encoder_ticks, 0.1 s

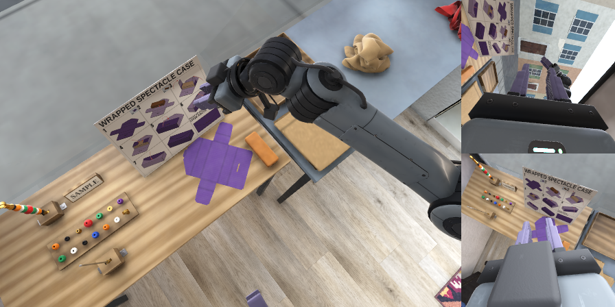R joints 60 5 15 42 -8 -64 -13, 832 -339 1355, 64 8 -77, 12 -99 0, 30. L joints 42 33 -89 99 39 -16 -45, 565 -10 1298, 83 -56 0, 0 0 100, 35. Torso joints 771. Base. Camera 652 -85 1872, 13 -29 -95, -91 -42 0
2733,2107,2218,2522,1952,1324,1895,30,2523,2427,1031,3177,2496,1862,1537,35,771,0,0,2048

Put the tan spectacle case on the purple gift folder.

2733,2106,2218,2527,1952,1320,1895,30,2523,2429,1033,3180,2494,1860,1536,35,747,0,0,2048
